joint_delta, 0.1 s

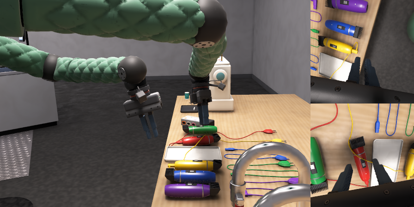R joints 84 28 -107 68 -91 87 -100, 916 -239 851, -19 -24 -95, -60 -74 30, 47. L joints 67 9 -88 105 59 -81 -49, 601 -258 895, 11 -24 -96, -59 77 -26, 11. Torso joints 744. Camera -39 -889 1213, 70 67 -24, 68 -73 -4

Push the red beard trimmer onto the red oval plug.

R524553517586503462528500 L502500502502503498500500 T495
